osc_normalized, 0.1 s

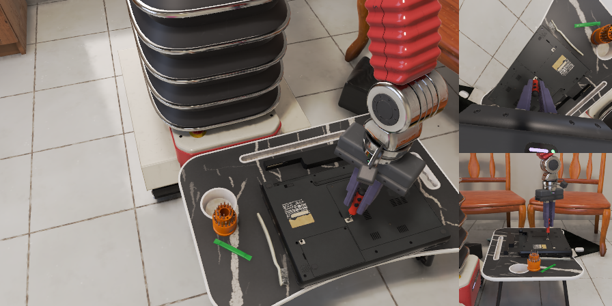R 626 145 368, 0 0 -100, -86 -51 0, 17. Camera 922 -190 1023, -58 17 -79, 29 96 -1

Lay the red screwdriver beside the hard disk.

[0.004, 0.003, -0.001, 0.001, -0.001, 0.272, 0.90]
